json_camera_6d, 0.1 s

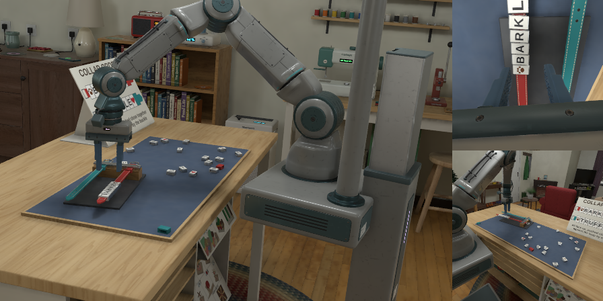R -307 41 1541, -6 96 29, -100 -7 3, 42. Camera 601, 6 -96 -28
{"arm": {"position": [-0.307, 0.041, 1.541], "rotation": [-0.045, 0.288, -0.957, -0.997, -0.069, 0.026], "gripper": 0.042}}

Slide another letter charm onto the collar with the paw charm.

{"arm": {"position": [-0.310, 0.020, 1.608], "rotation": [0.033, 0.294, -0.955, -0.998, -0.048, -0.049], "gripper": 0.042}}
